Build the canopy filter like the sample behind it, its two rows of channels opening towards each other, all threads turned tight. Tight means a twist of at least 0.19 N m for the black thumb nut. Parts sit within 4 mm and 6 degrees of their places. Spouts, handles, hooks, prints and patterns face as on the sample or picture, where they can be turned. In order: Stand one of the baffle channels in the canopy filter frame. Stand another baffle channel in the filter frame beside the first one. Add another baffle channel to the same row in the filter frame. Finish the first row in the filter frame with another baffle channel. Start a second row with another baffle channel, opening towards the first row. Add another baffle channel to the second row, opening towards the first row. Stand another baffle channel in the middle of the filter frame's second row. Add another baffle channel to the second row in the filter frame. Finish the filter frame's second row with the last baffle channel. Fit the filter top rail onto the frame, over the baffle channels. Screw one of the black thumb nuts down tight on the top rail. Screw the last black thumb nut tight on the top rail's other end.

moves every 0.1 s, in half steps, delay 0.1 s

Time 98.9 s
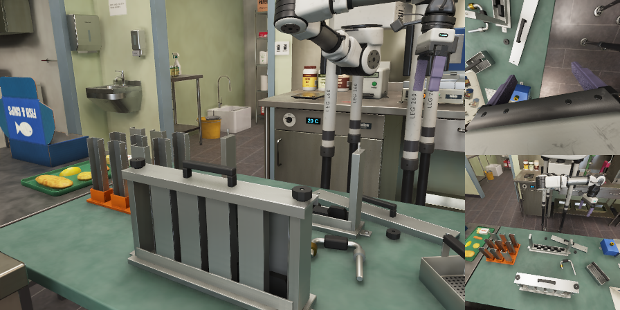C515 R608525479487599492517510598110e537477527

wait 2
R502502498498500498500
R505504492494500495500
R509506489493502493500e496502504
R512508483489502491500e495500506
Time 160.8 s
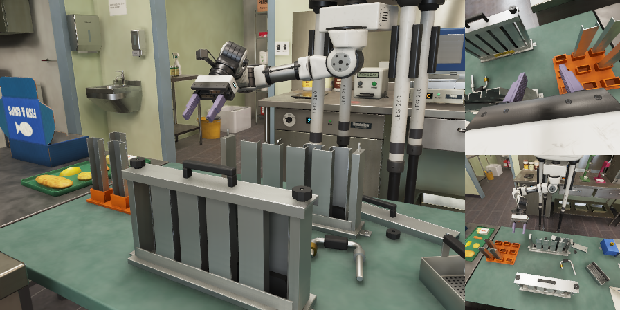C515 R470540491460562433414500552065e507527615

R394512541
R392512541
R394512541
R394512541500500500500
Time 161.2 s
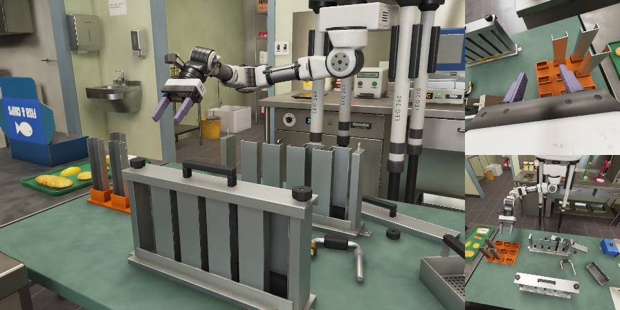C515 R448542499460562433414500552065e508528618

R394512539
R394512539
R407512536
R425510530
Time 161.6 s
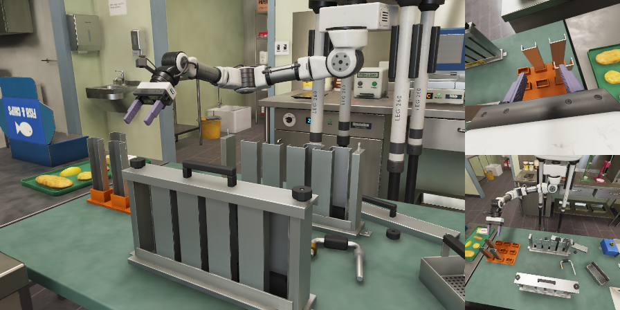C515 R427544508460562433414501551065e507528615

R450506520
R477502508
R494500501500500500500
hold
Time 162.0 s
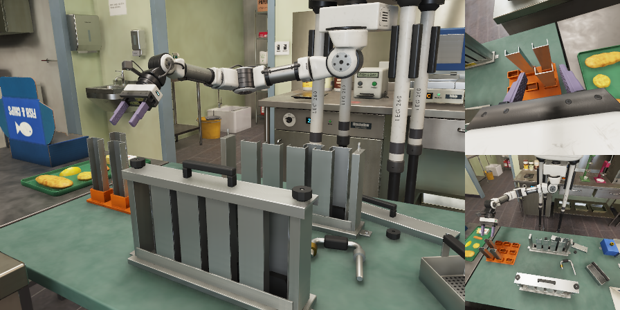C515 R419545511460562433414501552065e506528611

hold
R497512494
R493526485
R490536479
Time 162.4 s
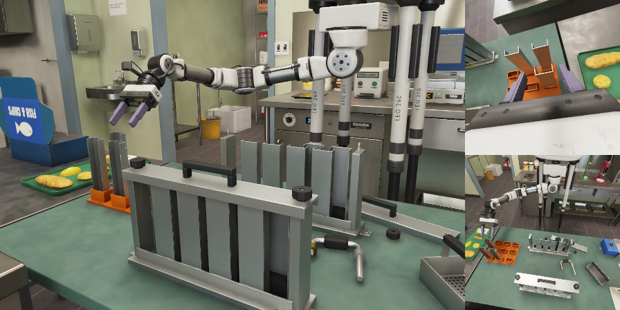C515 R418546510460562433414501551065e505528611

R488538479
R488536481
R489532483
R495520490
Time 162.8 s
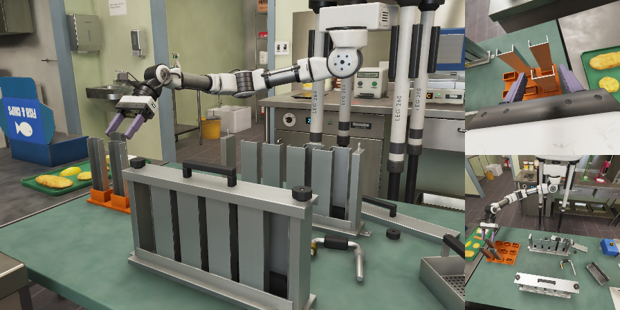C515 R416553506460562433414501551065e505531606

hold
R500500498
R500500500500500500460
R500500500500500500460
R500500500500500500460
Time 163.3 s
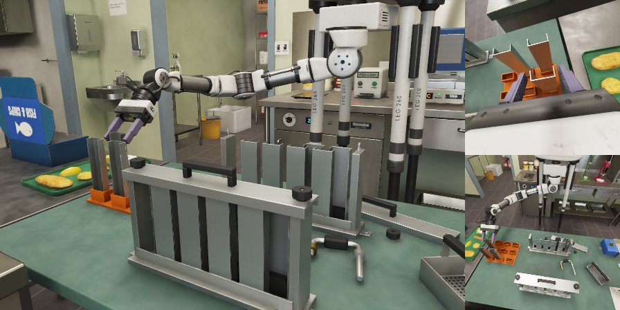C515 R415555505460562433414501551065e504532605

hold
R500500500500500500460
R500500500500500500460
R500496500500500500490
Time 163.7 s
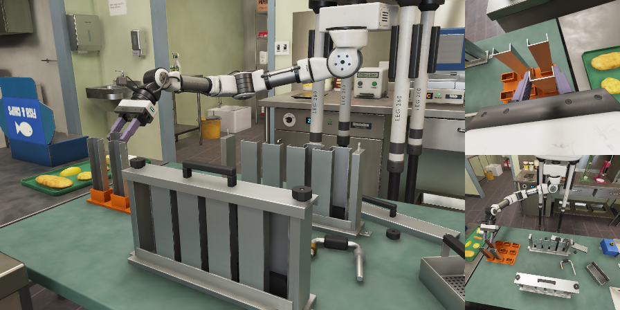C515 R415555505460562433414500551042e504532605

R500480500500500500490
R500464500498500500490
R500452500
R502450500
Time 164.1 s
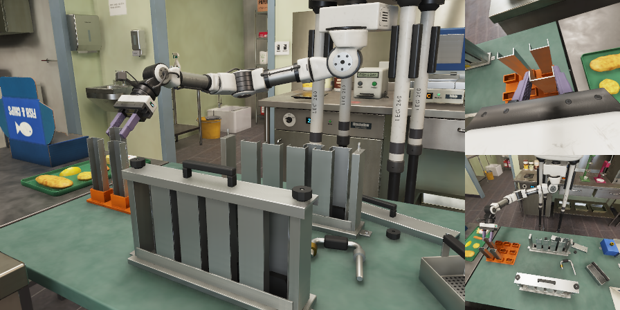C515 R415551505460562432414501552042e504530605

R514450497
R533456495
R561462495
R587470493
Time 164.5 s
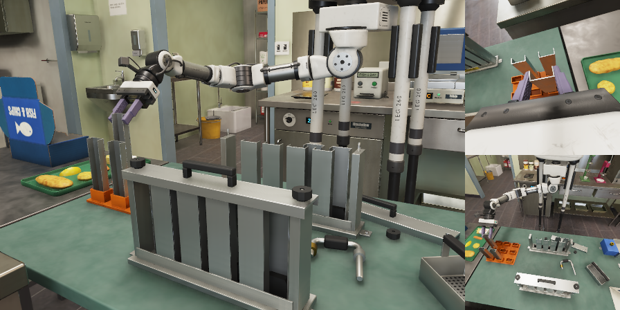C515 R419541504460562432414501552042e504525607

R605480491
R613488490
R615494492
R617498494
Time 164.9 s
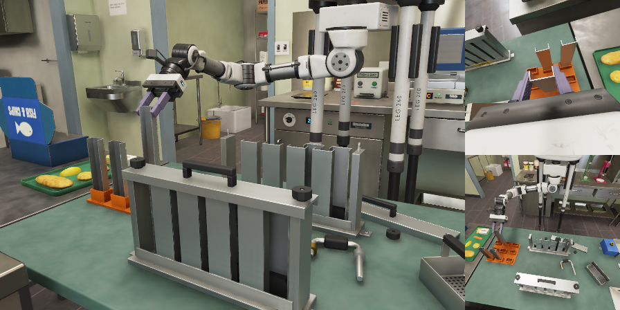C515 R440538503460562432414501552042e507524616

R617500496
R617502494
R615502492
R616502486
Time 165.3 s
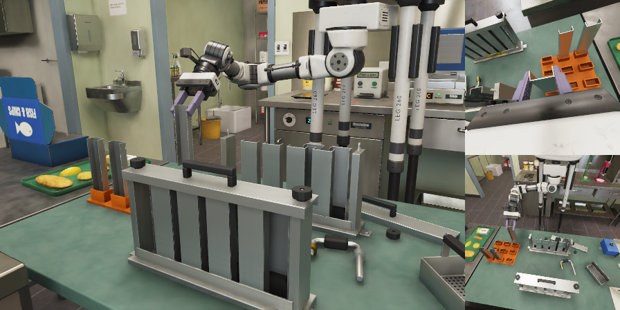C515 R464538501460562432414501552042e511525624

R614502480
R613502472
R610502463
R606500455
